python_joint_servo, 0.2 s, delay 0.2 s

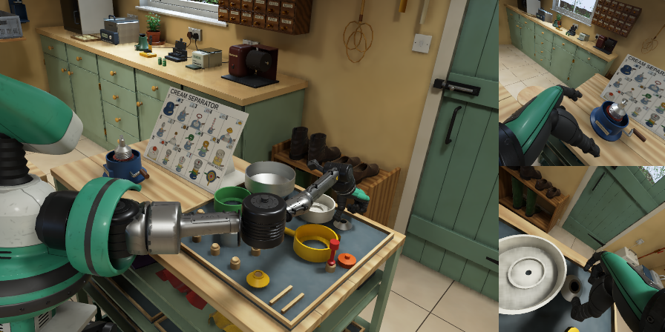R joints 101 77 -93 52 81 -53 19, 537 -715 40, 0 0 -100, 78 -63 0, 38, tips 15 10 114, 15 83 115, 6 43 74, -10 40 66, -21 39 60. L joints 47 76 -26 113 84 -42 67, 577 242 171, 25 -78 -57, -95 -31 1, 96, tips 15 12 123, 23 -106 124, 6 -106 125, -10 -40 66, -21 -39 60. Torso joints 192. Base. Camera -562 -569 738, 88 13 -45, 17 -98 5
right.servo_j([1.766, 1.342, -1.615, 0.916, 1.408, -0.918, 0.324])
right.gripper.move(0.038)
right.move_thumb(0.015, 0.010, 0.114)
right.move_index(0.015, 0.083, 0.115)
right.move_middle(0.006, 0.043, 0.074)
right.move_ring(-0.010, 0.040, 0.066)
right.move_little(-0.021, 0.039, 0.060)
left.servo_j([0.814, 1.323, -0.446, 1.970, 1.468, -0.733, 1.167])
left.gripper.move(0.096)
left.move_thumb(0.015, 0.012, 0.123)
left.move_index(0.023, -0.106, 0.124)
left.move_middle(0.006, -0.106, 0.125)
left.move_ring(-0.010, -0.040, 0.066)
left.move_little(-0.021, -0.039, 0.060)
torso.move(0.192)
base.move(0.000, 0.000, 0.000)

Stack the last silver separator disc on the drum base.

right.servo_j([1.724, 1.371, -1.624, 0.960, 1.410, -0.875, 0.353])
right.move_index(0.015, 0.083, 0.114)
left.move_middle(0.005, -0.106, 0.125)
left.move_little(-0.021, -0.038, 0.061)
